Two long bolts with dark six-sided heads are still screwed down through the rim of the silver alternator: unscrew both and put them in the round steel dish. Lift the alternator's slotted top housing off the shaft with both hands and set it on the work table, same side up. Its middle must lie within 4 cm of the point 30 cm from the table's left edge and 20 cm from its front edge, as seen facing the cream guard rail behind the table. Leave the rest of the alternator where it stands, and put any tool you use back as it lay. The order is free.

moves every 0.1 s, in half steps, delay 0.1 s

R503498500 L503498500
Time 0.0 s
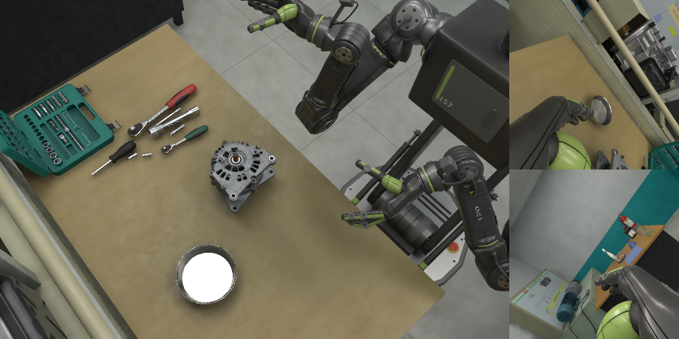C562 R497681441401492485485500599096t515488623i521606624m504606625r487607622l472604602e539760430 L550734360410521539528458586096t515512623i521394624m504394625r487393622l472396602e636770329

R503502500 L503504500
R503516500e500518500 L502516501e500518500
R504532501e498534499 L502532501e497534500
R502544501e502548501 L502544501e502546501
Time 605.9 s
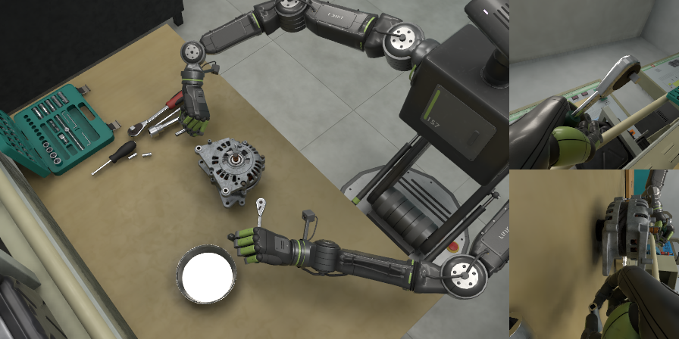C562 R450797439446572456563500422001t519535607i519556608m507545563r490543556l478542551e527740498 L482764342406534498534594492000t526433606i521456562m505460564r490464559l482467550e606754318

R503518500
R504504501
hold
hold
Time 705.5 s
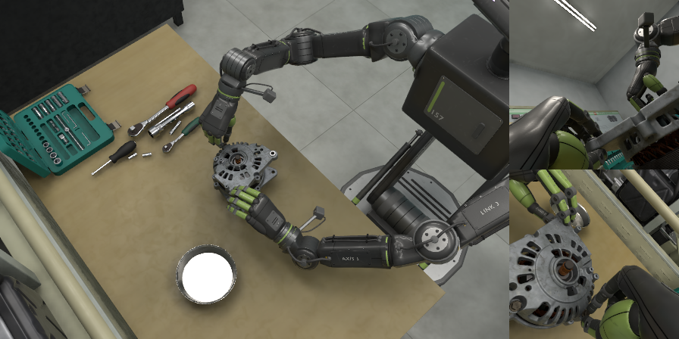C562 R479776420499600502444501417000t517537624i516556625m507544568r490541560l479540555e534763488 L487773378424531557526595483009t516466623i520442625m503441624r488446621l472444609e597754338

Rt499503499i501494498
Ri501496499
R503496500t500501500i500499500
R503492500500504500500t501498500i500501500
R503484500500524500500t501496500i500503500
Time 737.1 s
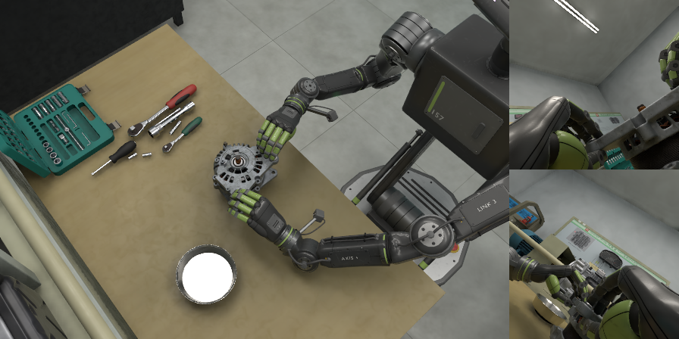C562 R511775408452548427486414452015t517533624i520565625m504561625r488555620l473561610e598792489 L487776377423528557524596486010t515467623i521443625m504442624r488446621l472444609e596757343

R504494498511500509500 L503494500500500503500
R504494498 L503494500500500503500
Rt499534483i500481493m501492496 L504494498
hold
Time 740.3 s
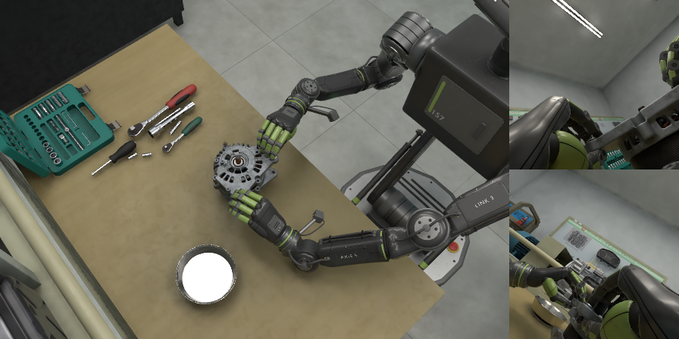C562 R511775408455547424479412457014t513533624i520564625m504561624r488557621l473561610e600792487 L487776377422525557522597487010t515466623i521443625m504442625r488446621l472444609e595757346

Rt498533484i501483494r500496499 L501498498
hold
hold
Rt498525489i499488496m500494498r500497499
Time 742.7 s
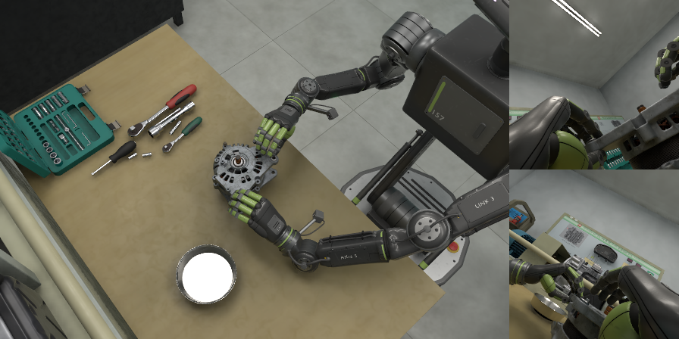C562 R509777411454548426476412458062t515508625i522586625m504585625r488586622l473589609e601792488 L487776377422526558522597487010t515467623i522443624m503442624r488446621l472444609e595757346

R486504514500508500500
R486502514500508500500
R486502514500508500500
R487502513500508500500
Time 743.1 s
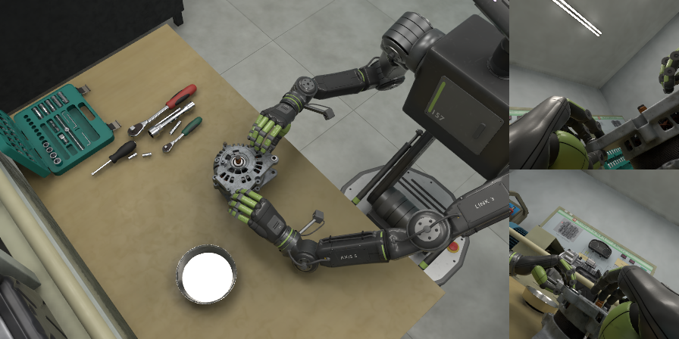C562 R506778414450548428473412460062t515508625i522586625m504585625r488586622l473589609e601792487 L487776377422526557522597487010t516467624i524444624m503442624r488446621l472444609e595757346

L503498500
hold
R503498500
hold
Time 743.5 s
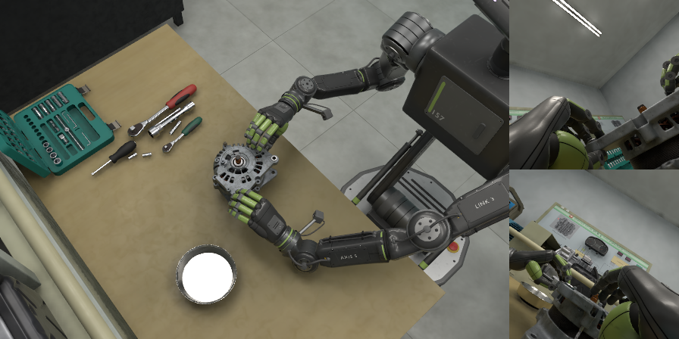C562 R504778415448548430473412460062t515508625i522586625m504585625r488586622l473589609e601793486 L487777377422526558522597487010t516467624i524444625m503442624r488446621l472444609e595757346

hold
R504492493
R503488487
R501488486
R499492489499500502500e489498504
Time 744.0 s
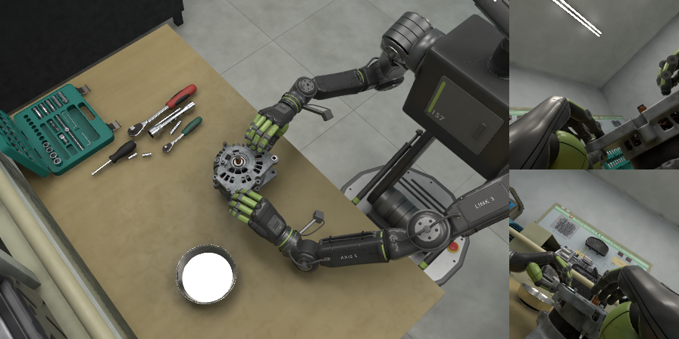C562 R504777413448548429472413460062t515508625i522586625m504585625r488586622l473589609e600793487 L487777377422526558522597487010t516467624i524444625m503442624r488446621l472444609e595757346

R498496493e493498502
Re497500500
hold
hold
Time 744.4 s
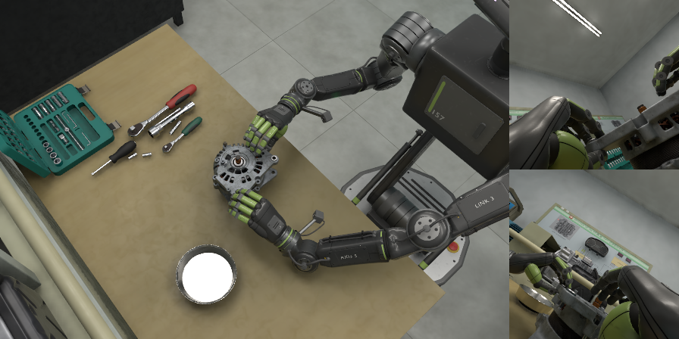C562 R504777412448548429473412461062t515508625i522586625m504585625r488586622l473589609e599792487 L487777377422526558522597487010t516467624i524443625m503442624r488446621l472444609e595757346

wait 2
R501498498
R500498497
R500496497
R500496497 Lt505467484i496517492
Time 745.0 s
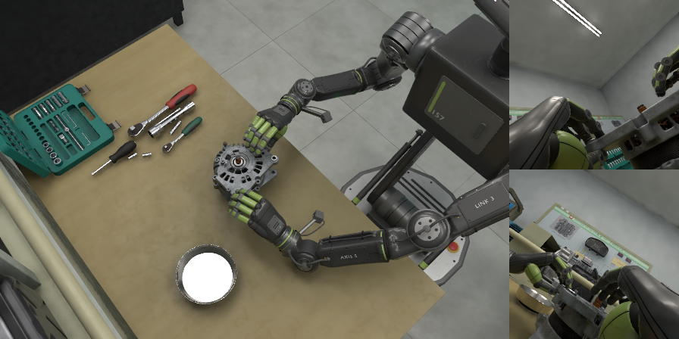C562 R503777412448548429473412461062t515508625i522586625m504585625r488586622l473589609e598793487 L487777377422526558522597487010t516467624i524443625m503442624r488446621l472444609e595757346

hold
R501498498
R501498498
R498498499
hold
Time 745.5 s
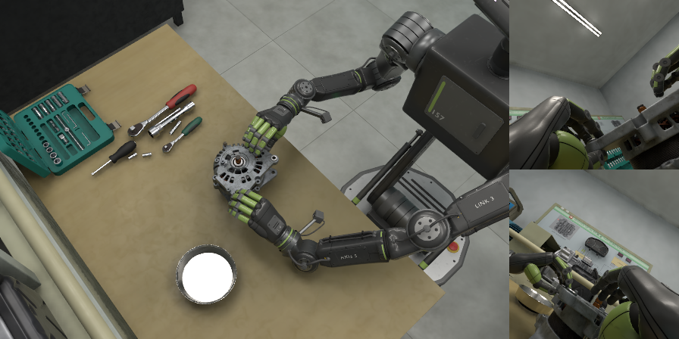C562 R503777411448548429473412461062t515508625i522586625m504585625r488586622l473589609e598793487 L487777377422526558522597487010t516467624i523443624m503442624r488446621l472444609e595757346

Rt500501500
R500498497
hold
R500496497
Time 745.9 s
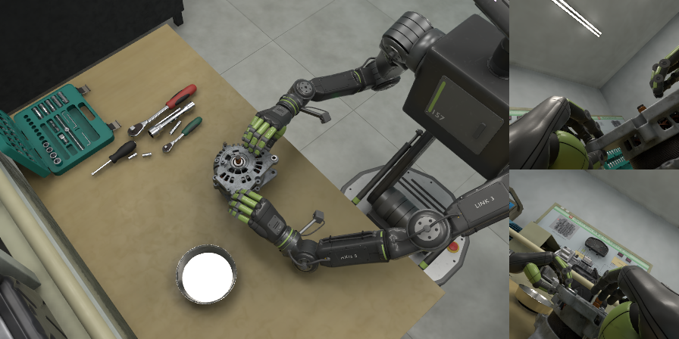C562 R503777411448548429473412460063t515507625i522586625m504585625r488586622l473589609e597793487 L487777377422526557522597487010t516467624i523443624m503442624r488446621l472444609e595757346

R500498497
R498498496
hold
R500498497t499503499
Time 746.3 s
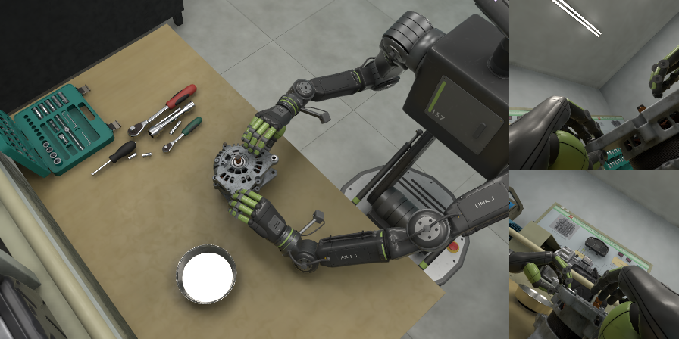C562 R503777411448548429473412460064t516507624i522586625m504585625r488586622l473589609e597793487 L487776377422526557522597487010t516467624i523443624m503442624r488446621l472444609e595757346

hold
Rt499504500
R500498497500500500500
R497496497507500495500
R497494497511500493500t498504500
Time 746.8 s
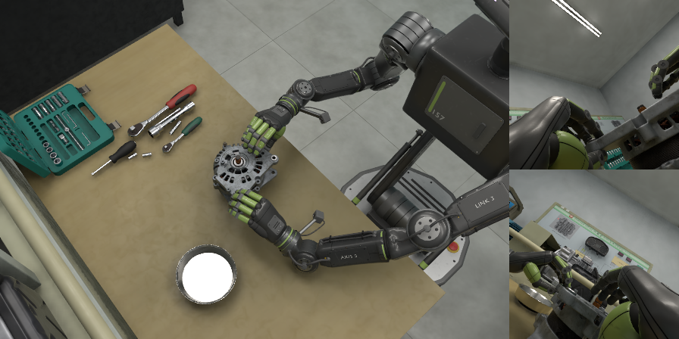C562 R502777411449549430472413460063t516507624i522586625m504585625r488586622l473589609e595791490 L487776377422526557522597487010t516467624i523443624m503442624r488446621l472444609e595757346

R498492496511500493500t498504500
R497490497511500493500e468480533
R496492499509500495500t497504500e475486524
R497494500
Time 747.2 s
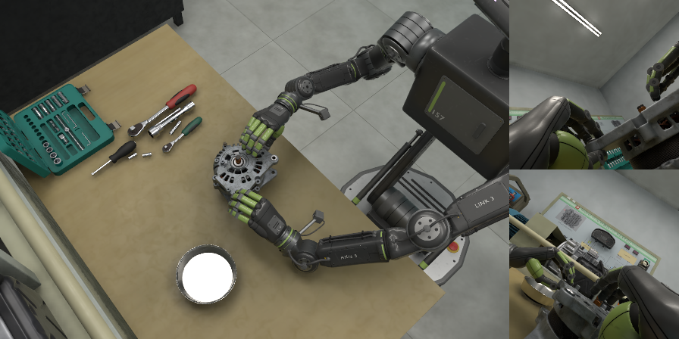C562 R502777411452559435467419452062t515508624i522586625m504585625r488586622l473589609e589788497 L487777377422526558522597487010t516467624i523443624m503442624r488446621l472444609e595757346

R497496500
R499496502
hold
R500498503t501502501
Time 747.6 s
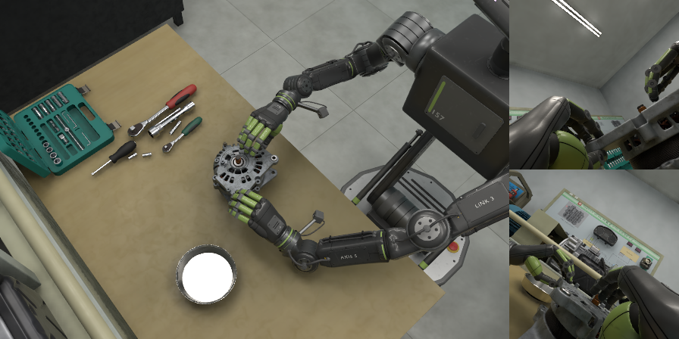C562 R501776412452559435466420451060t513510624i522586625m504585625r488586622l473589609e589787497 L487777377422526558522597487010t516467624i523443624m503442624r488446621l472444609e595757346

Rt502501501
hold
Rt502498500
hold
Rt501498499
R508498506
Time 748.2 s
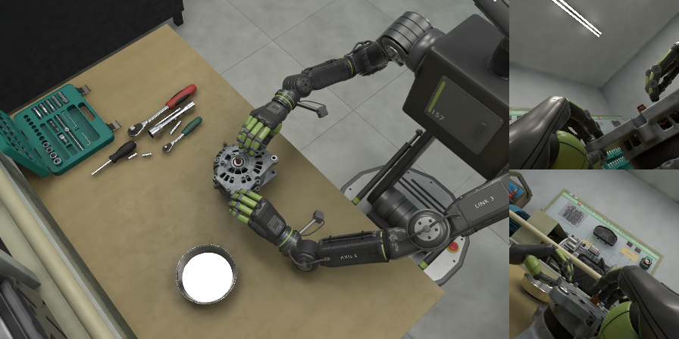C562 R500776412452559435466420451061t515509625i522586625m504585625r488586622l473589609e588787497 L487777377422526558522597487010t516467624i523443624m503442624r488446621l472444609e595757346

R511496512501498498500
R510484510507490495500
R506470502512484492500
R505462497509488495500
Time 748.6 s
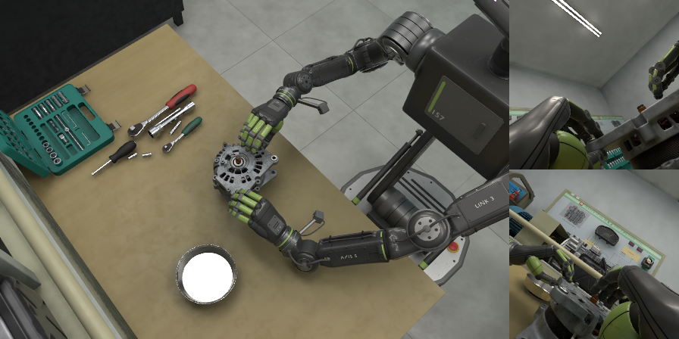C562 R502775414457563435467422447062t515509624i522586625m504585625r488586622l473589609e585784502 L487777377422526558522597487010t516467624i523443624m503442624r488446621l472444609e595757346

R507464495
R506474492
R503482490
R500490490
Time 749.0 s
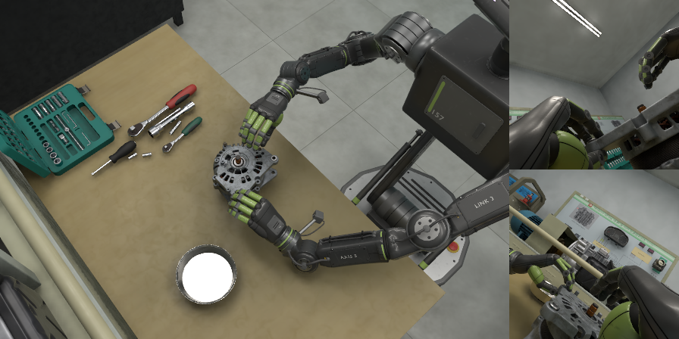C562 R503769413460565436467424443062t515509624i522586625m504585625r488586622l473589609e581783503 L487777377422526558522597487010t516467624i523443624m503442624r488446621l472444609e595757346

R498496493
R499498494
R499498494
R499498494
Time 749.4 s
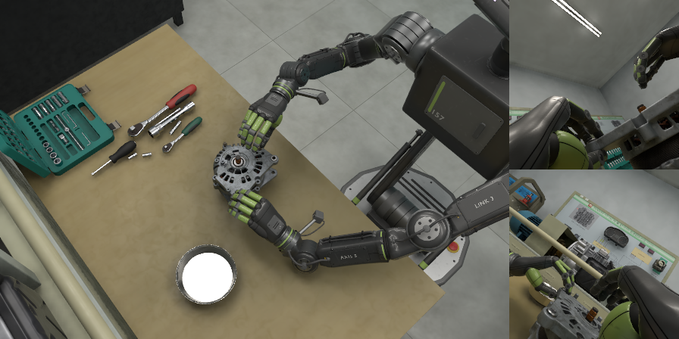C562 R502769411460565436467424443062t515508624i522586625m504585625r488586622l473589609e580783502 L487777377422526558522597487010t516467624i523443624m503442624r488446621l472444609e595757346

R499498494
Rt500501501
hold
hold
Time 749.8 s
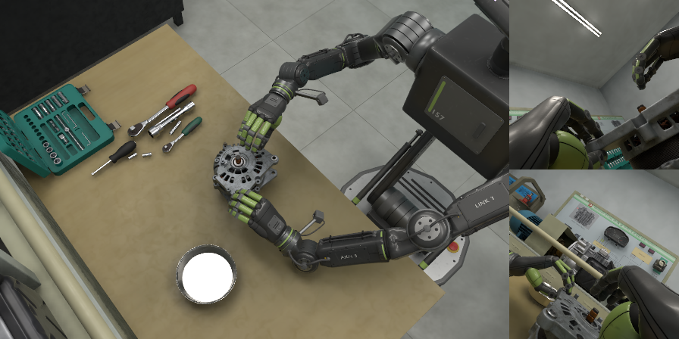C562 R502769411460566436467425443064t514506625i522586625m504585625r488586622l473589609e579783501 L487777377422526557522597487010t516467624i523443624m503442624r488446621l472444609e595757346

hold
R498496496t501503500
Rt501504500
R497496495
R497496495t502505500
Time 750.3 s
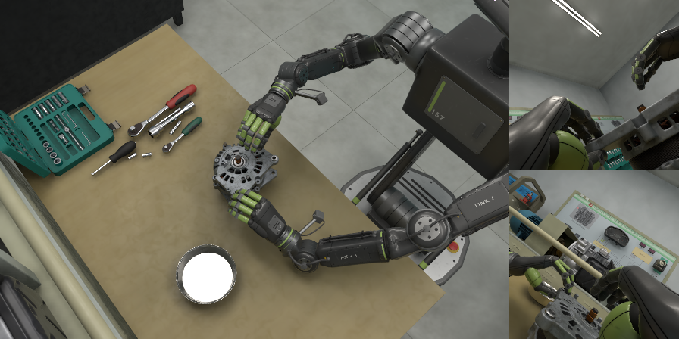C562 R501768411460566436467425443065t514505624i522586625m504585625r488586622l473589609e579783501 L487777377422526557522597487010t516467624i523443624m503442624r488446621l472444609e595757346

R497496495t502506500
R497498495t502507500
R498498496
Rt503506500
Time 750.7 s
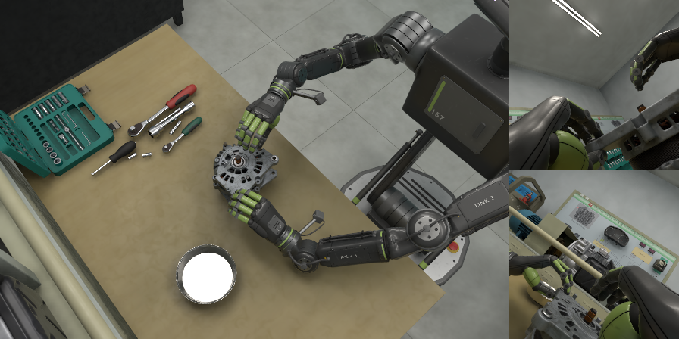C562 R500768411460566436467425443062t513509624i522586625m504585625r488586622l473589609e578783501 L487777377422526557522597487010t516467624i523443624m503442624r488446621l472444609e595757346

hold
hold
R505494504
R506492508t504501501 Lt506467483i497518492m501508497
R513494516
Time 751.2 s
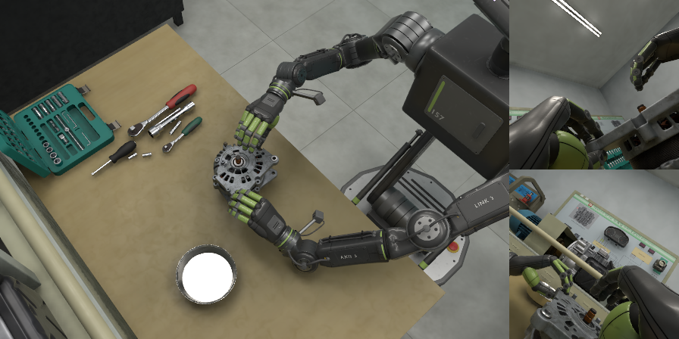C562 R500768411460566436467425443059t514511624i522586625m504585625r488586622l473589609e578783502 L487777377422526558522597487010t516467624i522443624m503442624r488446621l472444609e595757346

R524500522497498500500t503500501
R536516519489498507500t499498500 Li502517494
R545532508483498512500t498497499e586524477
R544538497480498512500e590542447
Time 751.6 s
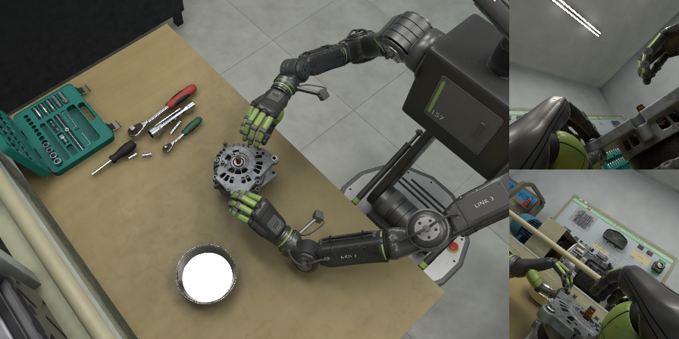C562 R506770415459561432470421447060t517511625i522586625m504585625r488586622l473589609e590784502 L487777377422526557522597487010t516466623i520443625m504442624r488446621l472444609e595757346

R540534483481496510500e576542433 Lt504467484i498519491
R526524475486496507500e543530445
R513512472493498505500e515518466
R502504473 Li503517493
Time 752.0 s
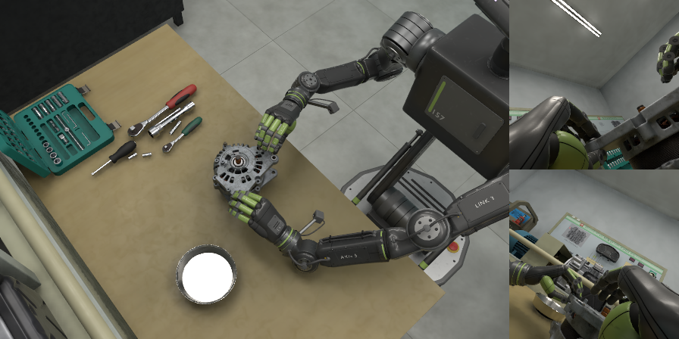C562 R512776411457549424477413457062t515509624i522586625m504585625r488586622l473589609e601791491 L487777378422526558522597487010t514466623i516443625m504442624r488446621l472444609e595757346

R496500479
R496498489
hold
hold
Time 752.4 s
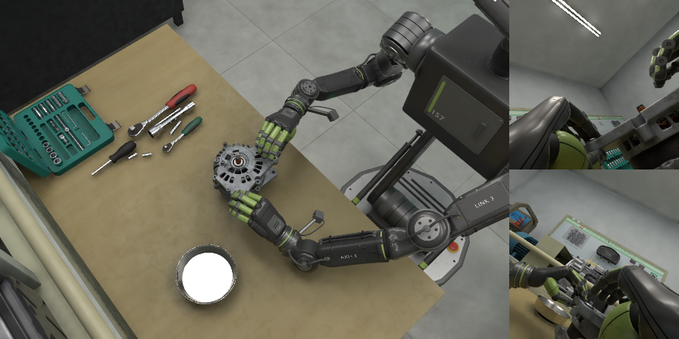C562 R511776407457548424477413457062t515508624i522586625m504585625r488586622l473589609e598791490 L487777377422526558522597487010t515466623i518442625m504441624r488446621l472444609e595757346

hold
Rt500506500i499494500m500495500r500495500l500497500
Rl500497500
Rt500506500i500494500m500495500r500495500l500498500
Rt499504500i500495500m500495500r500495500l499502499
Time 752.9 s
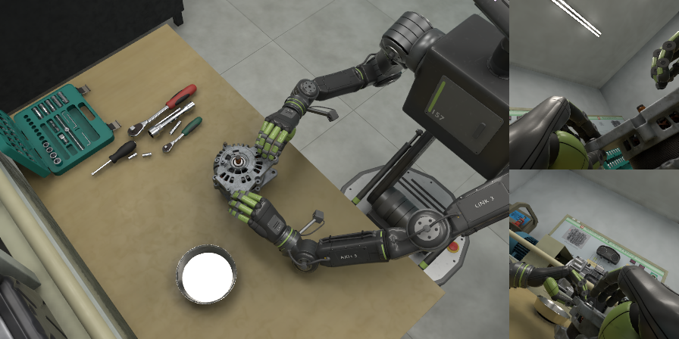C562 R511776408457548424477413457051t516514624i521580625m504580625r488581622l474583611e598791490 L487777377422526558522597487010t515466623i518442625m504441624r488446621l472444609e595757346

Rt499504500i500496500m500495500r500495500l499503498 Lt504468484i502518492m501509496
Ri500496500m500495500r500495500l499507498
Rt500504500i500496500m500495500r500495500l499508498
Ri500496500m500495500r500495500
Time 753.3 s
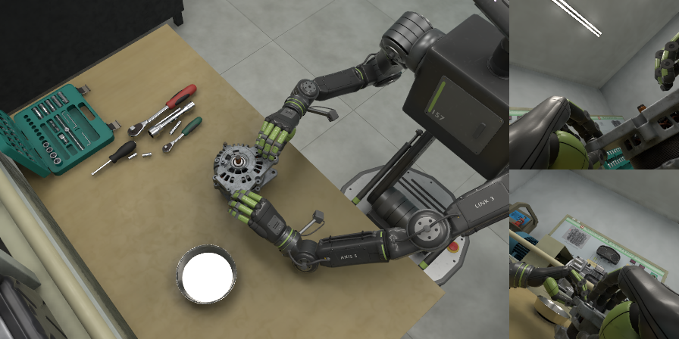C562 R511776407457548424477413457041t515518624i521574625m504574625r488575622l473586610e598791490 L487777377422526557522597487010t516467623i522443625m505441624r488446621l472444609e595757346

Rt500504500i500497500m500495500r500495500
Rt500503500i500496500m500495500r500495500
Rt500503500m500495500r500495500
Rt500503500i500497500m500495500r500495500
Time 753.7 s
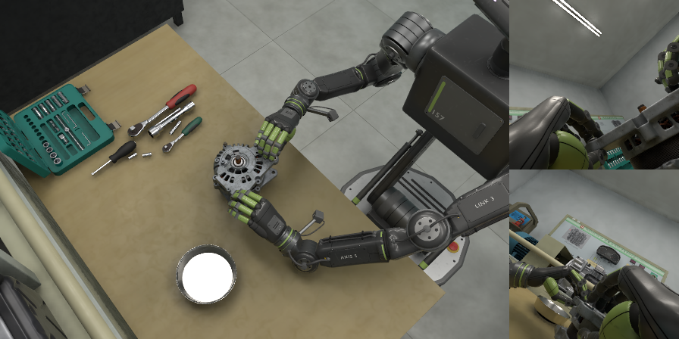C562 R511776407457548424477413457032t515522624i521570625m504567625r488568622l472590609e598791490 L487777377422526557522597487010t516467623i522443625m505441624r488446621l472444609e595757346

Rt500503500i500497500m500495500r500495500
Rt500503500i500497500m500495500r500495500
Rt500503500i500497500m500495500r500495500
Rt500498500i500497500m500495500r500495500
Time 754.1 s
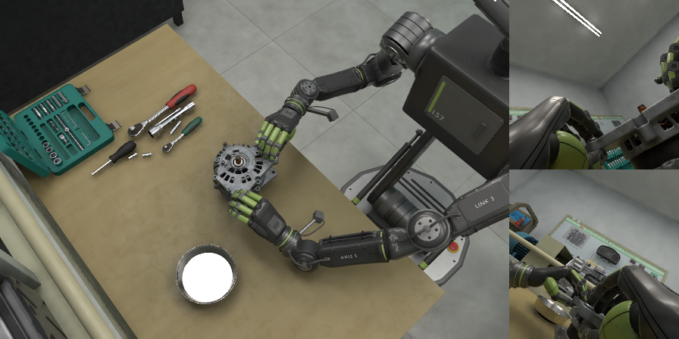C562 R511776407457548424477413457024t515525624i521566625m504562626r488562622l472590609e598791490 L487777377422526557522597487010t516467623i522443625m505442624r488446621l472444609e595757346

Ri500497500m500500499r500495500
Ri500497500m500501499r500495500
Rt500501500i500501500m500498499r500499500
Rt501508499i500498500m500496500r500499499
hold
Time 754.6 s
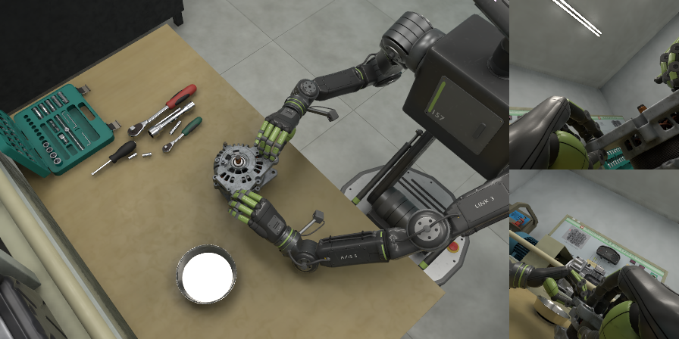C562 R511776407457548424477412457024t515524624i521565625m504561625r488558622l472590609e598791490 L487777377422525557522597487010t516467623i522443625m505442624r488446621l472444609e595757346

Rt500506499i500497499m500497499
Rt500505499i500496499m500496499
Rt500506499m500495499
Rt500507498i500496499
Rt500508498i500496499m500494498
R503500500500500500500t501509498i500495499
Rt501510498
